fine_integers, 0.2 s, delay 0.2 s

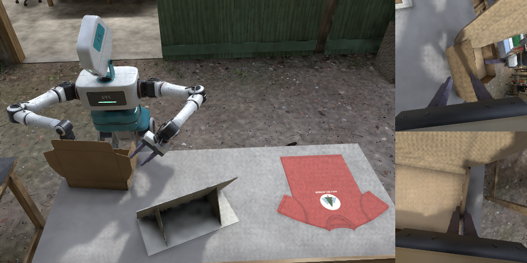R 454 -139 832, 5 -3 -100, -11 -99 2, 9. L 490 191 909, 1 -69 -72, -17 -71 68, 56. Base. Camera 1574 484 2045, -75 1 -66, 3 100 -2
45356,-13912,83202,31136,-1693,795,885,48967,19055,90870,23685,-1916,954,5592,0,0,0

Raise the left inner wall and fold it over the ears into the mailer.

45332,-13946,83222,31050,-1711,752,556,48709,16606,90504,24216,-1900,974,5881,8,2,3
